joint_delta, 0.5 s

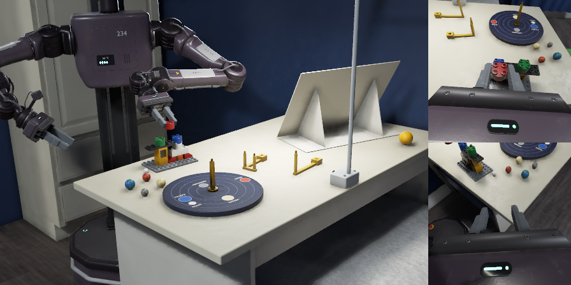R joints 66 64 -72 92 -48 30 -132, 557 -187 111, 22 79 -58, 96 -26 0, 45. L joints 48 44 -76 131 -14 -106 -74, 475 137 124, 80 34 -50, 39 -92 1, 30. Torso joints 623. Base. Camera 2162 -105 604, -93 22 -31, 24 97 -3

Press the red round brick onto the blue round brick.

L497512528458503555477470 B500500500
